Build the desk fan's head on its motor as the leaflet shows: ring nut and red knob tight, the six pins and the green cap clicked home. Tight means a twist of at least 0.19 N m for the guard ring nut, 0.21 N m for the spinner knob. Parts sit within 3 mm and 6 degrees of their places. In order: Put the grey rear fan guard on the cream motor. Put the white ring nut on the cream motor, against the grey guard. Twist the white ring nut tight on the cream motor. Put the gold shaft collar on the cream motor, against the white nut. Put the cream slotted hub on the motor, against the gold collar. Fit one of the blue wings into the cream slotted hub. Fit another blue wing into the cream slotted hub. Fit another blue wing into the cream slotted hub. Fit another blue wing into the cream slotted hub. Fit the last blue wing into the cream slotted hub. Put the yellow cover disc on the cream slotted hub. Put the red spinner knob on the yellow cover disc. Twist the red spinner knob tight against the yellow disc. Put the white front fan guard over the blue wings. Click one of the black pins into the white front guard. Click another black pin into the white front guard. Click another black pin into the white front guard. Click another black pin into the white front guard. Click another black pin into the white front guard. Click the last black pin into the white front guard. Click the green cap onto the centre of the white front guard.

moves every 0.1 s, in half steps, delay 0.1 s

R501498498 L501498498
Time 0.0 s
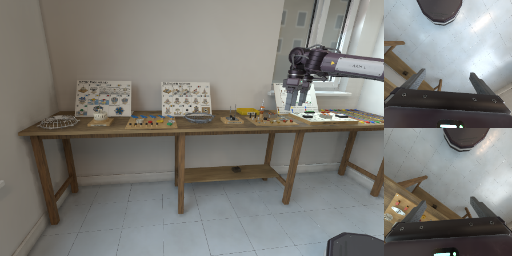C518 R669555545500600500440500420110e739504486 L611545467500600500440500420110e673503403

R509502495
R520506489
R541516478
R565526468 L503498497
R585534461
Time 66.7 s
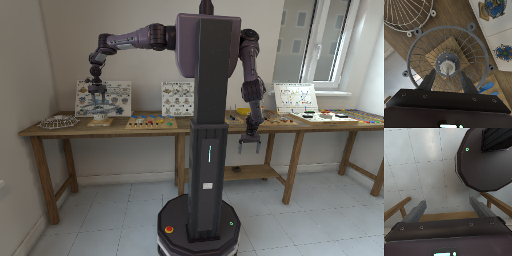C518 R597638543500600500401500487110e570529477 L345573591500600500552500586060e389481537

L546478489500464500500
L569496485500444500469
L591508479500426500500
L605514476500416500500
L607516477500414500500
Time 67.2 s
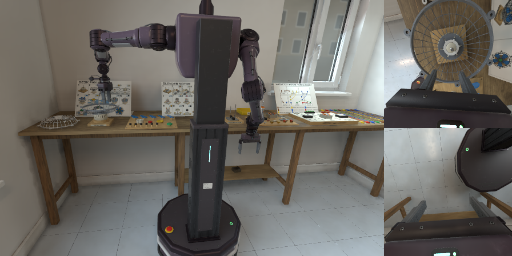C518 R597638543500600500401500487110e570529477 L365571586499600500497500600041e385478520

L602516479501418498500
L582516484501432498500
L564516485498448499500
L559528488498452499500
L564544487501450498500
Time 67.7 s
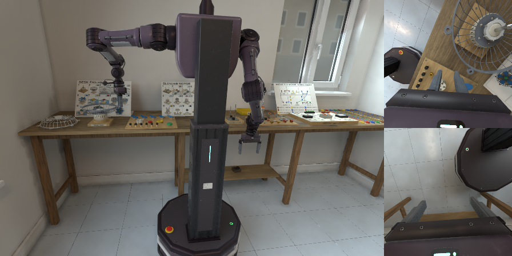C518 R597638543500600500401500487110e570529477 L384575583499600500444500583029e385477515

L572558482500442500500
L581564481500436500500
L573558485500442500500e502512522
L559546488500452500500
L540534493500466500500
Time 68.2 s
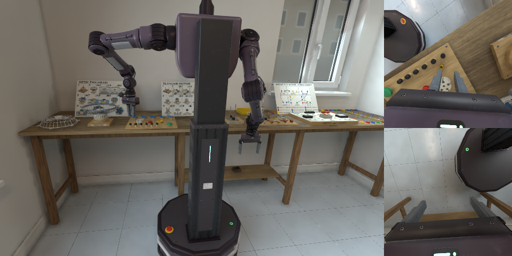C518 R597638543500600500401500487110e570529477 L403591578499600499410500543029e385481519

L525528491500480500500
L512518496
L505512498501498498500
hold
L502500496500500500500
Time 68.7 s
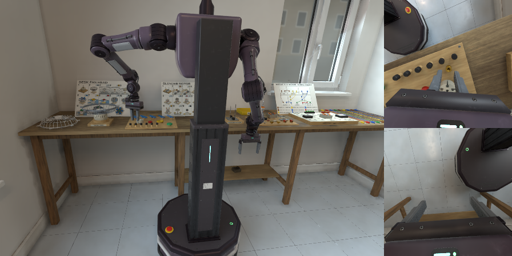C518 R597638543500600500401500487110e570529477 L408597578500600499405500530029e386484522

hold
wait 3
L502498501
hold
L500498500
hold
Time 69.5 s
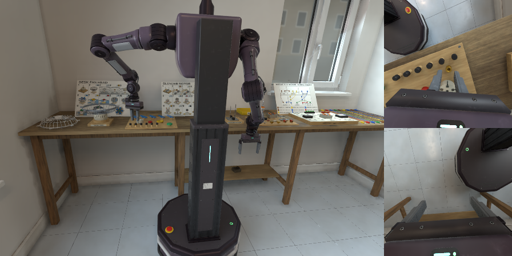C518 R597638543500600500401500487110e570529477 L408597578500600499405500530029e386484522

hold
hold
L503504499500494500500
L501510498500486500500
L500518496502478501500
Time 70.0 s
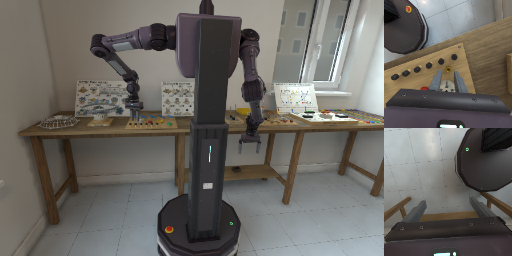C518 R597638543500600500401500487110e570529477 L407598578500600499404500527029e386484522

L499524497502474501500
L501524498500482500500
L503520499
L501512498
L501506498
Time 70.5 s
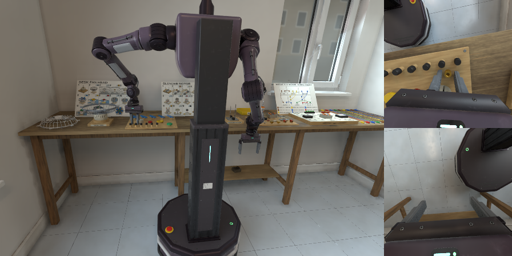C518 R597638543500600500401500487110e570529477 L407604577500600499401500513029e387487524

hold
hold
L503498499
hold
L503498499500500500471
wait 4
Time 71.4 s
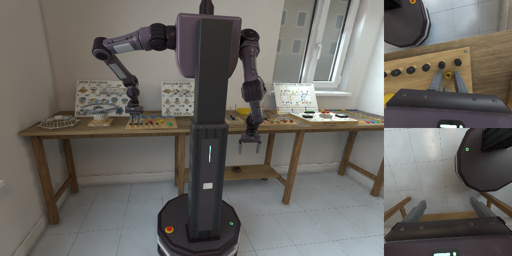C518 R597638543500600500401500487110e570529477 L407605577500600500401500513023e387487524

hold
hold
hold
L501482498
L501464498
L503446499
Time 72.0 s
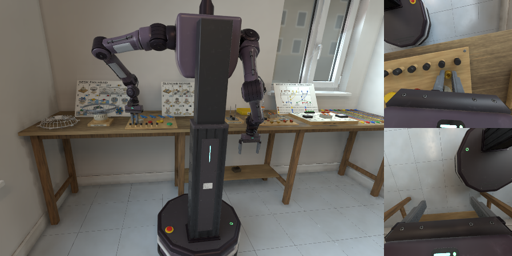C518 R597638543500600500401500487110e570529477 L407603577500600500401500513017e387487524

L501434498
L488440502
L470454505
L443452511
L419444519
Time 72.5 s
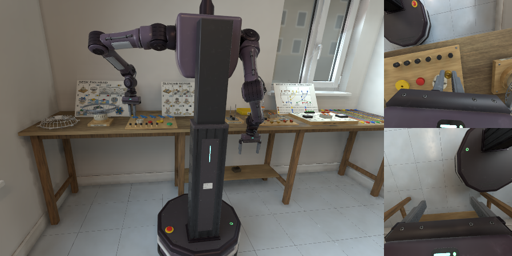C518 R597638543500600500401500487110e570529477 L400587579500600500401500513017e385480517

L407438520
L405440520
L404452519
L404466519
L396472522501500503500
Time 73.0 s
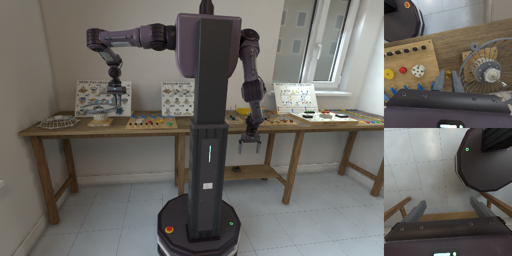C518 R597638543500600500401500487110e570529477 L376574584501600500401501513017e385478516

L387474523
L396476522e508502559
L411480517
L434486514
L458496509
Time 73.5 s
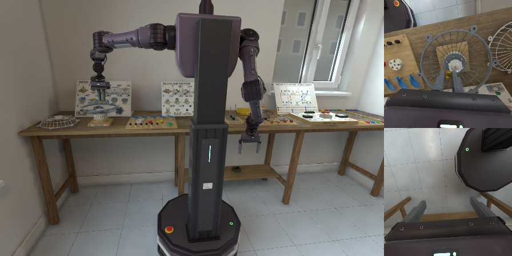C518 R597638543500600500401500487110e570529478 L349568590500600500401500513017e386479529

L479502504
L494504500
L501504498
L502500496
hold
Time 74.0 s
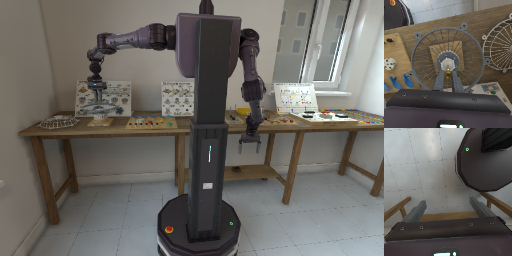C518 R597638543500600500401500487110e570529477 L344569591500600500401500513017e388480536

hold
L503498499
L503500499
L503504499
L503504499
L503502497
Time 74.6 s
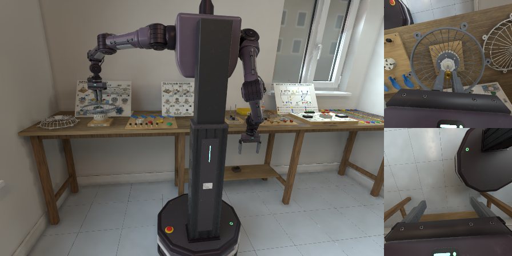C518 R597638543500600500401500487110e570529477 L344570591500600500401500513017e389481536

L503502497
L503502499
L503504499
L503508499
L503510499
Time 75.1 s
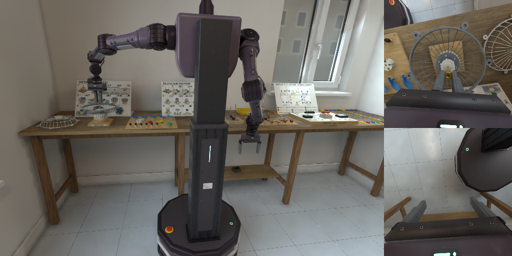C518 R597638543500600500401500487110e570529477 L344572591500600500401500513017e389481536

L503508499
L503508499
L503510499
L501508498
L503508499
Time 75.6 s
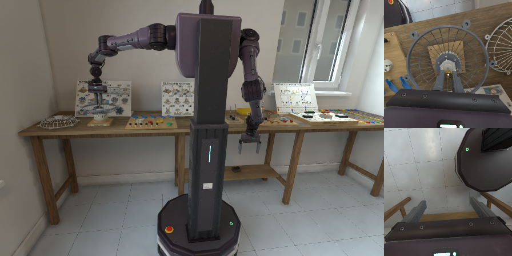C518 R597638543500600500401500487110e570529477 L344575591500600500401500513017e389483538

L503508499
L503510499
L503510499
L503508499
L503508499
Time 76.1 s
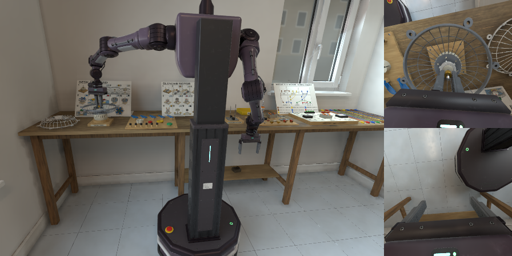C518 R597638543500600500401500487110e570529477 L344578591500600500401500513017e390484538

L503508499
L503508499
L503508499
L501508498
L503506499
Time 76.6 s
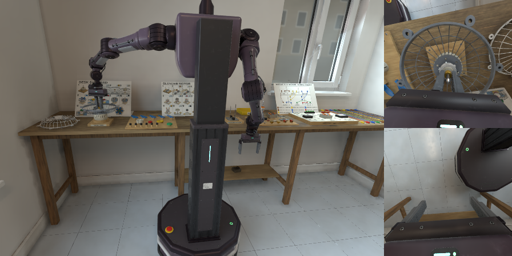C518 R597638543500600500401500487110e570529477 L344581591500600500401500513017e391486539

L503502499
L503500499
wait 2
L503500499500500500514
L503500499500500500511
hold
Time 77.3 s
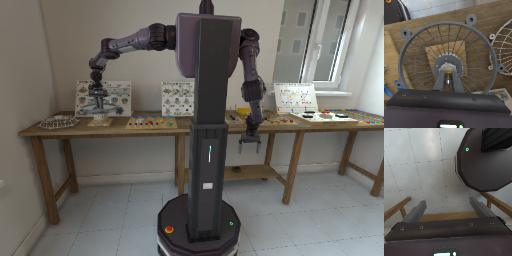C518 R597638543500600500401500487110e570529477 L344582591500600500401500513017e391486540

hold
L502498496
hold
L502488496
L503474497
